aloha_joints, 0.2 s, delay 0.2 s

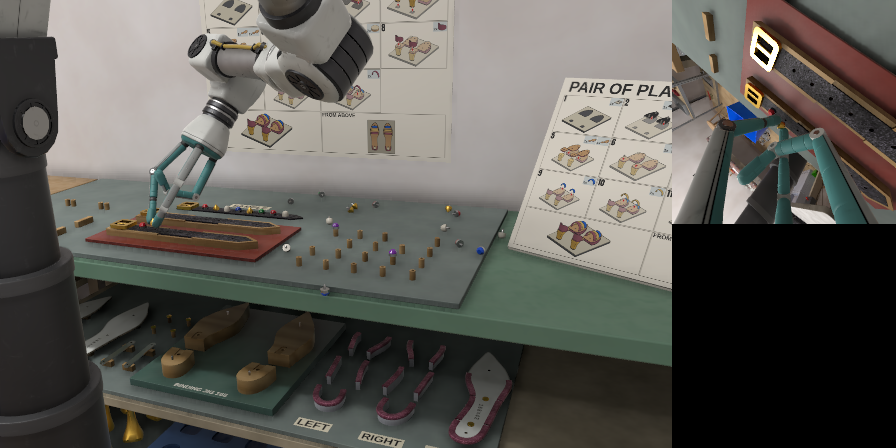R joints 47 11 -69 80 85 -91 150, 400 118 45, -54 32 -78, -8 -94 -32, 33, tips 0 -12 200, -38 -22 123, -12 7 200. Torso joints 510. Base. Camera -457 -575 361, 88 37 -30, 38 -93 -3
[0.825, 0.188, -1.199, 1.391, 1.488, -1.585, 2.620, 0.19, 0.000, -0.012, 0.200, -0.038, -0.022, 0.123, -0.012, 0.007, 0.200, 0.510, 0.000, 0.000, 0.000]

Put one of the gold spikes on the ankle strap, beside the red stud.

[0.823, 0.187, -1.200, 1.382, 1.486, -1.583, 2.611, 0.10, 0.000, -0.008, 0.199, -0.038, -0.022, 0.123, -0.008, 0.003, 0.199, 0.510, 0.000, 0.000, 0.000]
